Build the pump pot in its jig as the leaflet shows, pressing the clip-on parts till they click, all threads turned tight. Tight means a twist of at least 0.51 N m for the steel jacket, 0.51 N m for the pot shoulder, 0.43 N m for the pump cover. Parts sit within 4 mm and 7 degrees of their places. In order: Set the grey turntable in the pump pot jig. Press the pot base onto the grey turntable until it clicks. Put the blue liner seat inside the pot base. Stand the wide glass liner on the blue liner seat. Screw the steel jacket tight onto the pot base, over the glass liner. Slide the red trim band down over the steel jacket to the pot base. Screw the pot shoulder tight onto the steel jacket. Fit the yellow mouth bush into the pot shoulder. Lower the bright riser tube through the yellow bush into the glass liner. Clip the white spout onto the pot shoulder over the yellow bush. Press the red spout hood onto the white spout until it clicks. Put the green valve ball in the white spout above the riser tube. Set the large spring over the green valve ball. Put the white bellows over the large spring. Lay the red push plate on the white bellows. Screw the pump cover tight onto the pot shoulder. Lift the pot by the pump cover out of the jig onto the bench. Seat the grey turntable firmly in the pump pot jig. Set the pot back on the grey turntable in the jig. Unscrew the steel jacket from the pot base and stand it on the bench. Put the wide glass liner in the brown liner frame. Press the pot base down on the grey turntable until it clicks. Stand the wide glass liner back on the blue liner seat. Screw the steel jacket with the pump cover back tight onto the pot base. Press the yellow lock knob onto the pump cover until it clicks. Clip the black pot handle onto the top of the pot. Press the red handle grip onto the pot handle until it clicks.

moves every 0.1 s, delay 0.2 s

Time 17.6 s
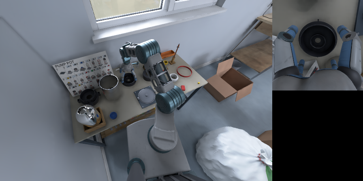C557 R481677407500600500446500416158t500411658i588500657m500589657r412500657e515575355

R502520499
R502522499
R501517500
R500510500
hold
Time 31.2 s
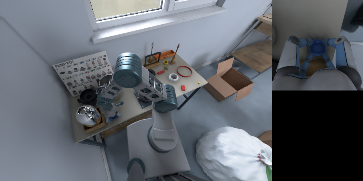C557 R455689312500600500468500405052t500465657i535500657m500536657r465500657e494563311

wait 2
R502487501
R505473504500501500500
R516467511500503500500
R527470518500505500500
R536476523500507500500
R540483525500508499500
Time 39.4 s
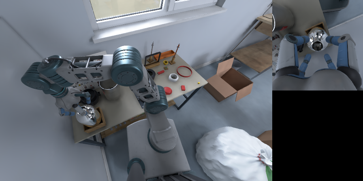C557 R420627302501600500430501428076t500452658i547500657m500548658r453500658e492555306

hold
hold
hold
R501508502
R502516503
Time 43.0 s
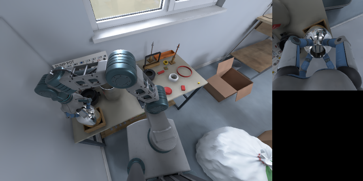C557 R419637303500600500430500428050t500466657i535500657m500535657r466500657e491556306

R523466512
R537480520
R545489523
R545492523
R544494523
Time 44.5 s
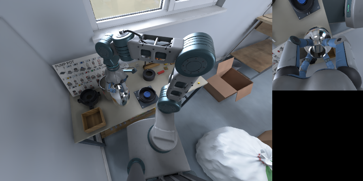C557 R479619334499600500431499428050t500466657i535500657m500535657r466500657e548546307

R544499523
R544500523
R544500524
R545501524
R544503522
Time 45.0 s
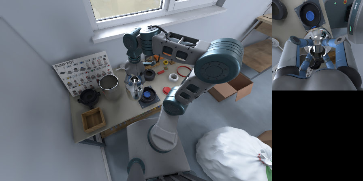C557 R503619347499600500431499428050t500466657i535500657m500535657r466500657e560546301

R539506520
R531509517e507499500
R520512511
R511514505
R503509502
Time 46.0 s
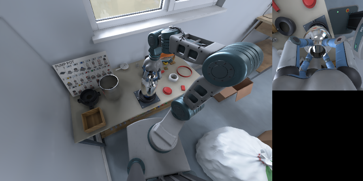C557 R526626359500600500430500428050t500466657i535500657m500535657r466500657e564546299

R500500500
R499501500
R499503499
R500504499
R501504500
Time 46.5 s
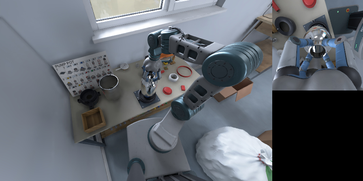C557 R525627359500600500430500428050t500466657i535500657m500535657r466500657e564546299

R500503500
R500503500
R500504500
R500504500
R500504500
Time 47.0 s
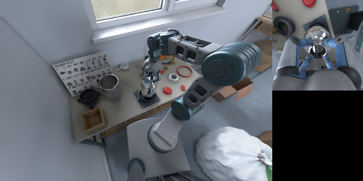C557 R525630359500600500430500428050t500466657i535500657m500535657r466500657e563546300

R500504499
R500504499
R500503500
R500503500
R500502500
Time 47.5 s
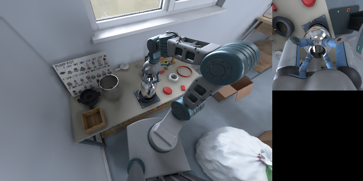C557 R525633359500600500430500428050t500466657i535500657m500535657r466500657e563546301

R500499500
hold
R500499500
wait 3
R500500500t500514495i476501490m501475489r523501490
Rt500506498i489500496m500488496r511500496
Rt500499500i501500500m500501500r499500500
Rt500497500i503500500m500503500r497500500
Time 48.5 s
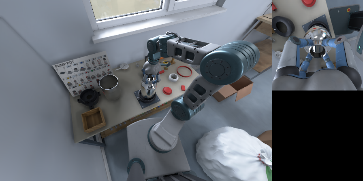C557 R525633359500600500430500428052t500465657i536500657m500536657r465500657e563546301

Rt500496500i504500500m500504500r496500500
Rt500490500i510500500m500510500r489500500
Rt500490500
Rt500493500r493500500
Rm500502500
hold
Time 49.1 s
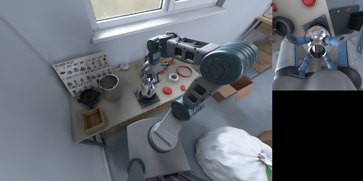C557 R525633359500600500430500428073t500454657i546500657m500546658r454500657e563546301

R500499500
R500492500
R500481500
R500477500
R500480500
R500487500
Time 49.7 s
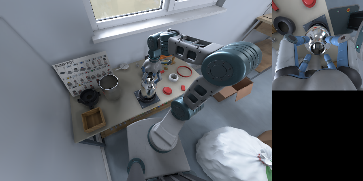C557 R525627359500600500430500428074t500453657i547500657m500546658r454500657e564546299

hold
R500499500
hold
hold
hold
hold
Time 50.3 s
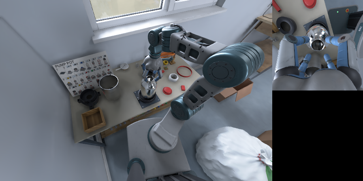C557 R525623359500600500430500428074t500453657i547500657m500546658r454500657e564546299

R500501500
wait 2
R489495501t500497500i503500500m500503500r497500500
R476491502t500485500i515500500m500515500r485500500
R463494504t500474500i526500500m500527500r473500500
R454500505t500465500i535500500m500536500r464500500
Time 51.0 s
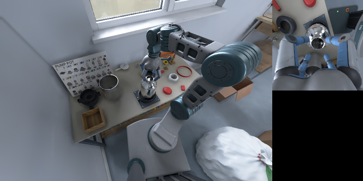C557 R520622359500600500430500428081t500449657i550500657m500549658r451500657e562546301

R449505505t500466500i532500501m500533500r468500501
R447508505500499500500i525500500m500525499r475500499
R447509506500495500500i514500499
R448510506500488501500
R448511505501476501500
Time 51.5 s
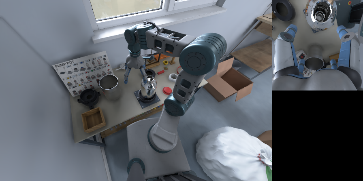C557 R494624362501600500433500426160t500407657i592500658m500592658r408500658e545547314

R449512505501465501500
R449512505500459501500
R449513505500458500500
R451515505501459500500
R453516505501461501500
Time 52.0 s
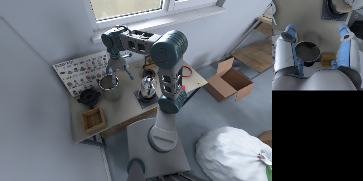C557 R466631365501600499488499401160t500406657i594500657m500594657r406500657e523552324

R461517504501468501500
R470518504501477501500
R481517502501487501500
R491516502500495501500
R497510501
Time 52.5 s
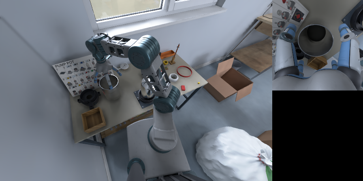C557 R447640367501600500539500408160t500406657i594500657m500594657r406500657e507559330

hold
hold
hold
R501508500
R502516499e501506502
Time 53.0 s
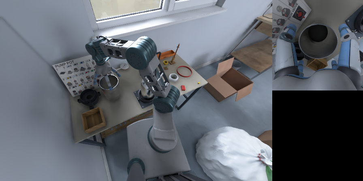C557 R446642367500600500540500408160t500406657i594500657m500594657r406500657e506560330

R502520499
R501520500
R500518500
R500513500
R501506500
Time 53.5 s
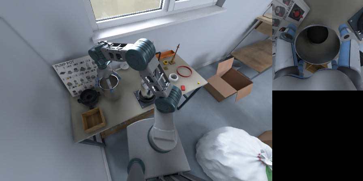C557 R447652367500600500540500408160t500406657i594500657m500594657r406500657e505563332

R501502500
hold
hold
Rt500512500i488500500m500488500r513500500
hold
Rt500512500i488500500m500489500r512500500
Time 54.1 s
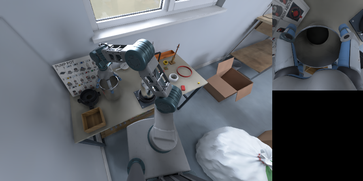C557 R447654367500600500540500408160t500409658i592500658m500592658r408500658e505563332

Rt500499500i500500501m500499500r499500500
Rt500509503i485500504m500486504r514500504
Rt500520504i468500505m500469505r532500505
Rt500530503i454500502m500456503r546500502
Rm500457502
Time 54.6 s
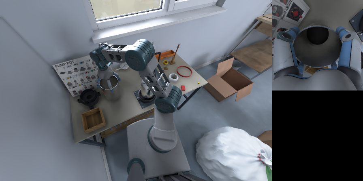C557 R447654367500600500540500408146t500417658i583500658m500583659r417500658e505563332

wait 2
R500488500
R500473500500501500500
R501458500501505500500
R503450499501509500500
R504447499500514500500
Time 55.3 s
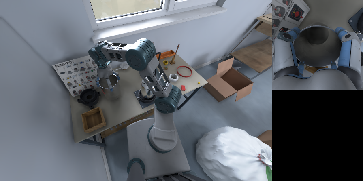C557 R447646367500600500538500408144t500419658i582500659m500582659r418500658e507560330

R505447499500518500500
R509448500500520500500
R511448499500521500500
R515449498499522500500e509496497
R518451498499522500500
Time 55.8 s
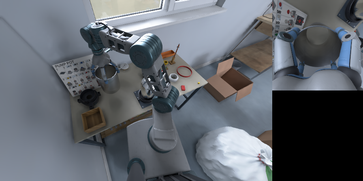C557 R450618367500600501509501400144t500419658i582500659m500582659r418500658e511554326

R524454498500522500500
R527456497500522500500
R533460496500521499500
R539465497500521499500
R544471497500522500500
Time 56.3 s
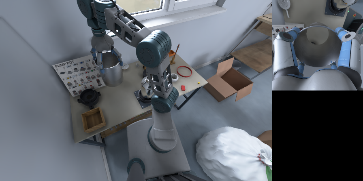C557 R462594365499600500468500405144t500419658i582500659m500582659r418500658e519550324

R547477495499522500500
R550484494499521500500
R551490495500521500500
R552494495500522499500
R552497494500522499500
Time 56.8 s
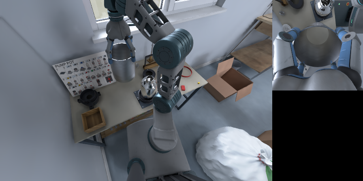C557 R487581363499600500433500426144t500419658i582500659m500582659r418500658e536547316

R551500494500521500500
R551503494499520500500
R549511495499517500500
R543521496500513499500
R529531497500508499500
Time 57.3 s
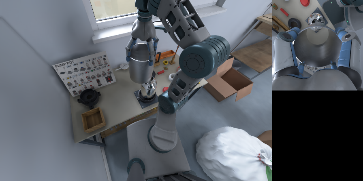C557 R512581360499600500411500454144t500419658i582500659m500582659r418500658e550546306

R515539498
R505542499500501500500
R501541499
R500540500
R500540500
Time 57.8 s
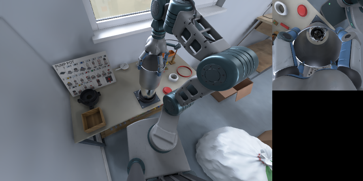C557 R525602358500600500406500467144t500419658i582500659m500582659r418500658e560547295

R500540500
R500540500
R500539500
R500536500
R501530499
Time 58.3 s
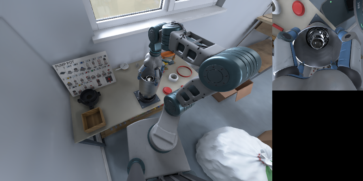C557 R525624358500600500406500467144t500419658i582500659m500582659r418500658e560546297

R501522499
R500512500
hold
hold
Ri457499502m499458502r544499502
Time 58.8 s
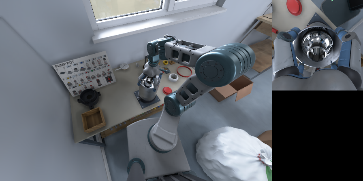C557 R525637358500600500406500467144t500419658i582500659m500582659r418500658e559546299

Ri457499502m499458502r544499502
Ri457499502m499458502r544499502
R500500500i457499501m499458501r544499501
R500502500i457499501m499458501r544499501
R500504500499500500500i457499502m499458502r544499502
R500504500i457499502m499458502r544499502
R500504500i457498502m499458502r544498502
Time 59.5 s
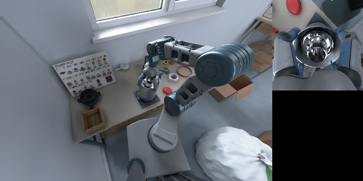C557 R525638358500600500406500467144t500419658i582500659m500582659r418500658e558546300

R500504499i457498502m499458502r544498502
R500504499i457498502m499458502r544498502
R500504500i457498502m499458502r544498502
R500503500i457498502m499458502r544498502
R500503500i458498501m499458501r544498501
